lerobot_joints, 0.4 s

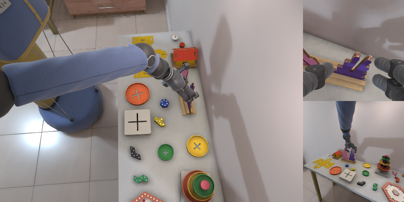R joints 112 31 -129 97 -34 -10 -150, 972 -122 181, 54 22 -81, 54 -83 13, 62, tips 0 -43 177, 15 42 178, -15 42 178. Torso joints 704. Base. Camera 930 -605 1038, -11 40 -91, 97 24 -2
{"j1.pos": 111.8, "j2.pos": 30.8, "j3.pos": -129.1, "j4.pos": 97.1, "j5.pos": -34.2, "j6.pos": -9.6, "j7.pos": -150.2, "grip.pos": 41, "thumb_x.pos": 0.0, "thumb_y.pos": -42.8, "thumb_z.pos": 176.8, "index_x.pos": 15.2, "index_y.pos": 41.9, "index_z.pos": 178.1, "middle_x.pos": -15.2, "middle_y.pos": 41.9, "middle_z.pos": 178.1, "t1.pos": 703.5, "forward.pos": 0.0, "left.pos": 0.0, "turn_left.pos": 0.0}

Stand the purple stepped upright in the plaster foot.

{"j1.pos": 110.1, "j2.pos": 29.2, "j3.pos": -129.8, "j4.pos": 94.6, "j5.pos": -32.4, "j6.pos": -9.7, "j7.pos": -150.6, "grip.pos": 38, "thumb_x.pos": 0.0, "thumb_y.pos": -41.0, "thumb_z.pos": 176.8, "index_x.pos": 15.2, "index_y.pos": 39.5, "index_z.pos": 178.6, "middle_x.pos": -15.2, "middle_y.pos": 39.5, "middle_z.pos": 178.6, "t1.pos": 703.1, "forward.pos": 0.0, "left.pos": 0.2, "turn_left.pos": 0.0}
